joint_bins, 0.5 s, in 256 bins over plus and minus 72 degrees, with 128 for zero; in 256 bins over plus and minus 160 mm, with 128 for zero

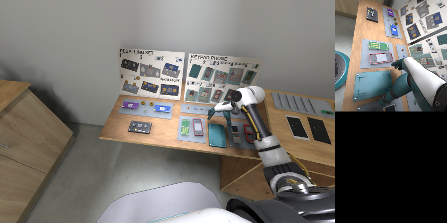R joints 12 37 97 56 -88 -28, 428 -372 81, -23 -3 -97, 78 59 -20, 96, tips 15 -12 123, 21 106 124, 4 106 125, -13 107 122, -28 104 102. Torso joints 448. Base. Camera 66 -21 701, 61 -12 -78, -20 -98 0

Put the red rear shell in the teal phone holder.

137 116 121 132 118 91 255 128 128 128 128 128 128 128 128 128 128 128 128 128 128 128 128 128 128 128
